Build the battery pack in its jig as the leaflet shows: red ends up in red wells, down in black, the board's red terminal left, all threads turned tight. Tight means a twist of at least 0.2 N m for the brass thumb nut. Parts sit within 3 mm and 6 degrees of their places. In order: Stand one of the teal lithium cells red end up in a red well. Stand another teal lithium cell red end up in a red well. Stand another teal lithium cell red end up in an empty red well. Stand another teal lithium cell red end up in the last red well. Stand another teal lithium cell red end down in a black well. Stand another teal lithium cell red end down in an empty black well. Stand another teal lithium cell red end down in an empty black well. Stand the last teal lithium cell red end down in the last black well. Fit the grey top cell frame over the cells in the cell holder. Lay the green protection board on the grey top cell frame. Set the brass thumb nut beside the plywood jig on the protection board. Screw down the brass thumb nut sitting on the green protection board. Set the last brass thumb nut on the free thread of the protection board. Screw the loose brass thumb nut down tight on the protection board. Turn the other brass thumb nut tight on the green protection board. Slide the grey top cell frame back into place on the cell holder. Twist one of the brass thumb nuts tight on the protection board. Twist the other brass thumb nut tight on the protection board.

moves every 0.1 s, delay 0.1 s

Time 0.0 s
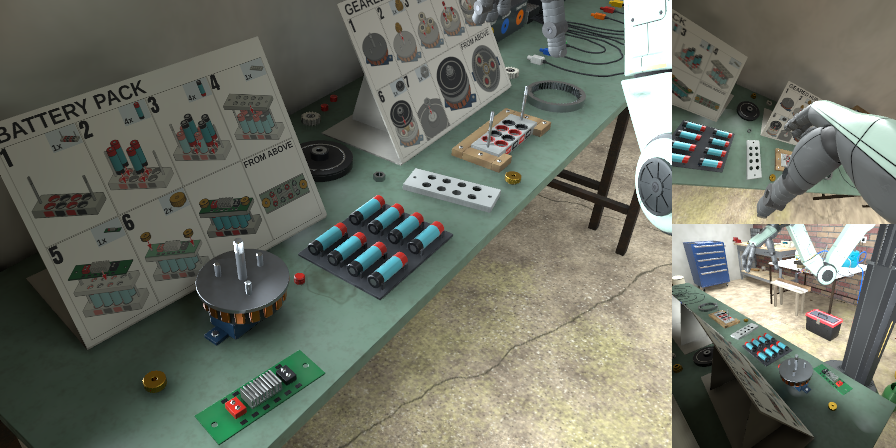C536 R559573463500600500450500586115t519487648i527625649m505626650r484626645e590584389

hold
Rm500498500
Ri497500500m500477498r500488501
Ri495500500m501448482r500451492
Ri493500499m502436455r502430465
Rm502455450r503442438
Rm502481465r503474446
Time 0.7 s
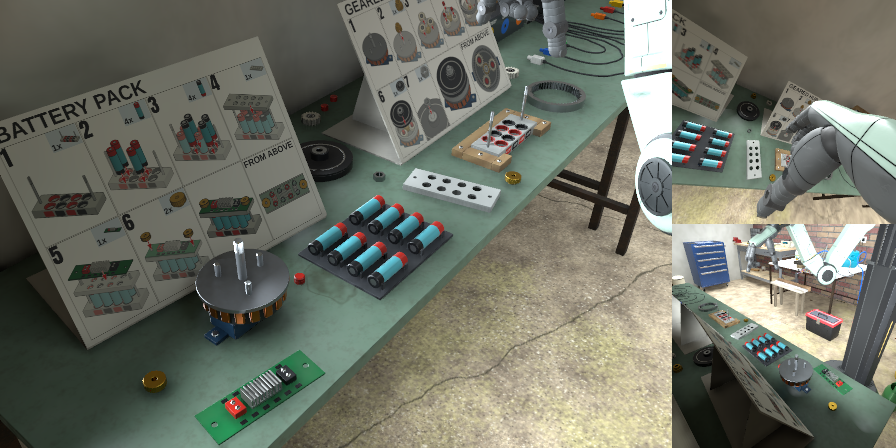C536 R559573463500600500450500587086t519487647i521622649m506562617r484562623e590584389

Rm501496487r501495471
Rm500499492
Ri500501500
R497502494500499501500t500503501i500497500m500500496r500500499
R492505486500496502500t500507501i500493500
